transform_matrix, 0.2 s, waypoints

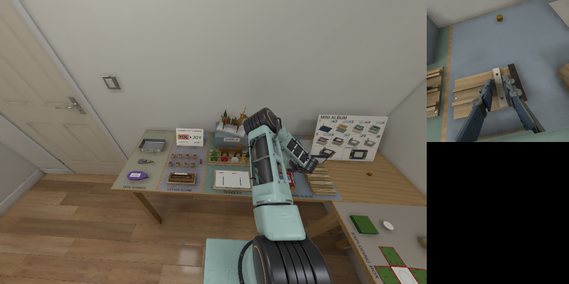R 586 -268 37, 64 0 -76, 0 -100 -1, 23. Base. Camera 1 139 779, 71 3 -71, 5 -100 0
matrix: 0.765 -0.001 0.644 0.586 -0.005 -1.000 0.003 -0.268 0.644 -0.005 -0.765 0.037; gripper: 0.023
base: 0.000 0.000 0.000

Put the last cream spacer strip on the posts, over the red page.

matrix: 0.765 -0.010 0.644 0.588 -0.011 -1.000 -0.002 -0.268 0.644 -0.006 -0.765 0.035
